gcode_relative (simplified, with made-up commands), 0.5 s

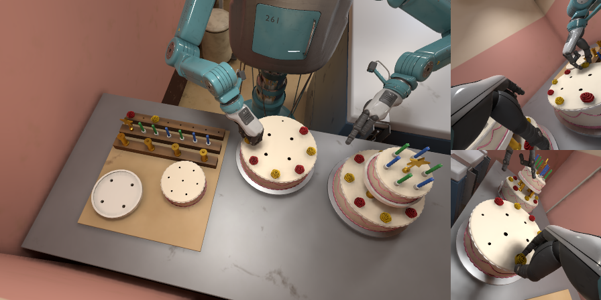R 503 -43 121, 0 0 -100, 53 85 0, 11, tips 15 28 124, 16 64 125, 6 45 63. L 462 241 193, 39 -28 -88, -81 35 -47, 71, tips 15 12 123, 15 -104 124, 6 -44 75. Base. Camera 914 -22 842, -44 -10 -89, -22 98 0

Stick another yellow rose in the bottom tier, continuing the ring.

T1 G91 G1 X-0.2 Y-1.1 Z9.5 A0.0 B0.0 C0.0 S16.1
T1 M100 (thumb) -1.0 -16.0 3.2
T1 M100 (index) -2.0 16.5 4.4
T2 G91 G1 X0.0 Y0.0 Z0.0 A0.0 B0.0 C0.0 S71.2
